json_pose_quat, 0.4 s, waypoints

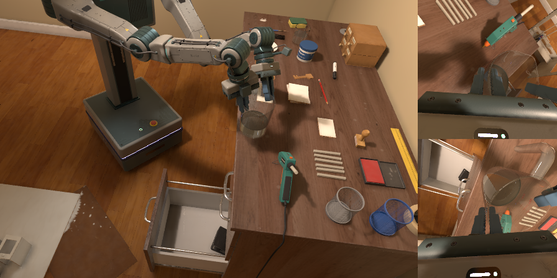R 829 68 898, 25 14 -96, 24 95 20, 7. L 845 180 900, 64 -24 -73, 1 -95 32, 12. Camera 1277 -506 1583, -46 44 -77, 62 78 7
{"right": {"position": [0.829, 0.068, 0.898], "rotation": [0.114, 0.135, 0.980, 0.088], "gripper": 0.007}, "left": {"position": [0.845, 0.180, 0.900], "rotation": [0.149, 0.929, 0.060, 0.334], "gripper": 0.012}}

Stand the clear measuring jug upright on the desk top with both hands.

{"right": {"position": [0.832, 0.090, 0.883], "rotation": [0.116, 0.136, 0.979, 0.099], "gripper": 0.000}, "left": {"position": [0.844, 0.204, 0.884], "rotation": [0.158, 0.927, 0.059, 0.335], "gripper": 0.000}}
